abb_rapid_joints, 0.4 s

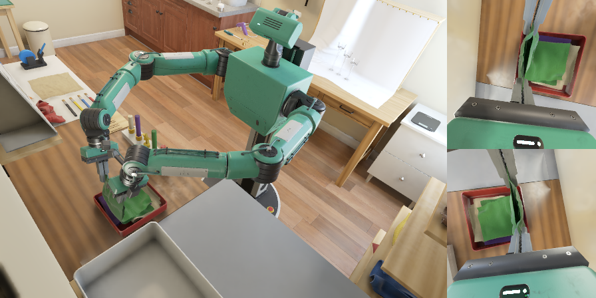R joints 94 18 -98 57 108 -64 -56, 803 -63 952, 19 39 -90, 98 -1 21, 3. L joints 93 15 -94 56 98 -70 -51, 801 49 952, 21 -26 -94, -98 0 -21, 2. Torso joints 574. Base. Camera 1021 609 1727, -58 -46 -67, -71 69 14
T_ROB_R: MoveAbsJ [94.4,18.5,-97.8,57.5,108.4,-63.6,-56.5], vmax, fine, tool0;
T_ROB_R: g_MoveTo 2.9;
T_ROB_L: MoveAbsJ [93.5,14.8,-94.1,56.4,97.8,-70.0,-50.7], vmax, fine, tool0;
T_ROB_L: g_MoveTo 2.3;
Set_torso [574.5];
Set_base [0.0,0.0,0.0];

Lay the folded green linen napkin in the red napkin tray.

T_ROB_R: MoveAbsJ [95.1,21.3,-100.6,64.4,108.2,-60.4,-52.8], vmax, fine, tool0;
T_ROB_R: g_MoveTo 5.7;
T_ROB_L: MoveAbsJ [92.9,17.9,-95.0,63.9,96.0,-67.8,-46.2], vmax, fine, tool0;
T_ROB_L: g_MoveTo 0.4;
